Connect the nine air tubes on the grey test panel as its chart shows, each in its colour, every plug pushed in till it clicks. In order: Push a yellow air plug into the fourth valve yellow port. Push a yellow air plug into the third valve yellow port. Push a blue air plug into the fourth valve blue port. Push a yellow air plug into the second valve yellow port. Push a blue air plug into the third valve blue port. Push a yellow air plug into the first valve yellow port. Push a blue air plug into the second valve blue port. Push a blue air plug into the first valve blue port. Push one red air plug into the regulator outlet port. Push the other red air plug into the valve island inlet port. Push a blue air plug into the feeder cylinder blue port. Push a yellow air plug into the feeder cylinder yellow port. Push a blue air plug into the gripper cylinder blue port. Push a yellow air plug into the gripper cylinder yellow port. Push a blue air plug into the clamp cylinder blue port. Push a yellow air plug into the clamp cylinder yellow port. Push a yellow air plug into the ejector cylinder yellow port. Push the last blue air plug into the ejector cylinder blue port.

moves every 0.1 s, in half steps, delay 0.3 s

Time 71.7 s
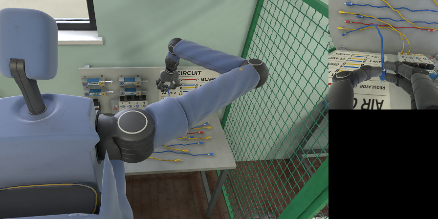C543 R517742558496595530401500487003t500486659i515508662m485514661e597639457

R440580482491500499500t500515491i500486491m500486492e460538545
R442580481491500499500t500516490i500484490m500485492e458540544
R440582480491498499500t500518488i500483489m500483490e450540547
R440582482493498499500t500519488e448542546
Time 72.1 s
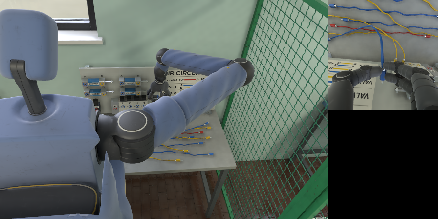C543 R504760554497597523401500486002t500486659i515508662m485514661e588645468

R443578483493500499500e450544540
R448576489493500499500i500482489e449544539
R462562514496500500500
R480546536498500501500
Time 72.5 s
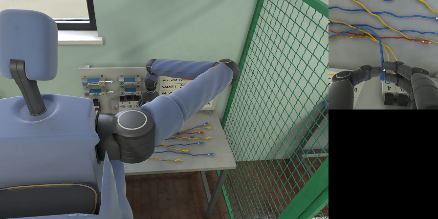C543 R491780550498599517401501485002t500486659i515508662m485514661e576653478

R491524541
R494506533
R495496519t500518488i500483489
Rt500515491i500486491m500486492
